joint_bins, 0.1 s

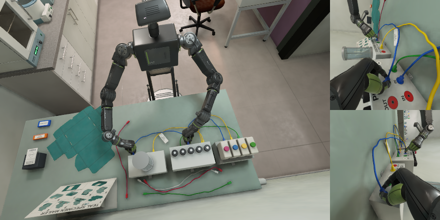R joints 50 35 -41 47 103 -61 -130, 638 -287 53, 64 11 -76, -16 99 1, 1, tips 15 36 124, 16 57 125, 7 45 63, -10 43 56, -22 42 51. L joints 52 31 -54 75 77 -44 -85, 639 113 109, 67 -3 -74, 6 100 2, 0, tips 18 -38 124, 17 -60 126, 7 -45 63, -10 -43 56, -22 -42 50. Torso joints 461. Base. Camera 869 -3 1175, -42 -1 -91, 14 99 -7

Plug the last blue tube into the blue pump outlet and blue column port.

129 127 128 126 128 128 127 0 128 129 127 128 127 127 128 128 128 128 128 128 128 128 128 128 128 128 126 129 128 126 0 128 127 128 128 129 127 128 128 128 128 128 128 128 128 128 128 128 128 128
